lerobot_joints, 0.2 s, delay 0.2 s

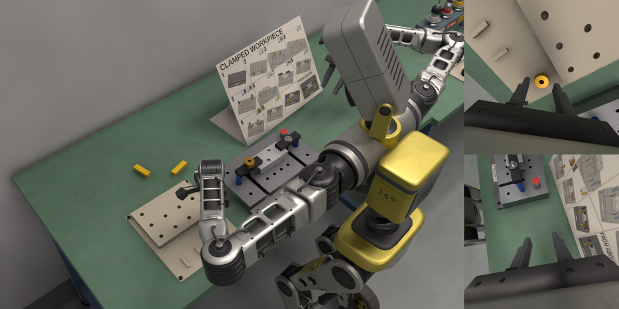R joints 103 84 -97 120 -63 75 -52, 351 -259 150, 4 50 -86, 100 -8 0, 41. L joints 80 90 -92 132 83 -82 83, 294 342 44, 0 0 -100, 65 -76 0, 46. Torso joints 408. Base. Camera -303 875 1185, 48 -48 -74, -71 -71 1
{"right_j1.pos": 102.8, "right_j2.pos": 84.2, "right_j3.pos": -97.4, "right_j4.pos": 120.3, "right_j5.pos": -62.9, "right_j6.pos": 74.6, "right_j7.pos": -51.9, "right_grip.pos": 37, "left_j1.pos": 80.5, "left_j2.pos": 89.7, "left_j3.pos": -91.7, "left_j4.pos": 131.5, "left_j5.pos": 82.7, "left_j6.pos": -81.7, "left_j7.pos": 83.0, "left_grip.pos": 42, "t1.pos": 407.7, "forward.pos": 0.0, "left.pos": 0.0, "turn_left.pos": 0.0}

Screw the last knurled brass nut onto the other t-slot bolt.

{"right_j1.pos": 102.8, "right_j2.pos": 84.2, "right_j3.pos": -97.4, "right_j4.pos": 120.2, "right_j5.pos": -62.9, "right_j6.pos": 74.6, "right_j7.pos": -51.9, "right_grip.pos": 37, "left_j1.pos": 78.8, "left_j2.pos": 89.2, "left_j3.pos": -92.8, "left_j4.pos": 131.2, "left_j5.pos": 80.8, "left_j6.pos": -79.7, "left_j7.pos": 83.4, "left_grip.pos": 42, "t1.pos": 407.7, "forward.pos": 0.0, "left.pos": 0.0, "turn_left.pos": 0.0}
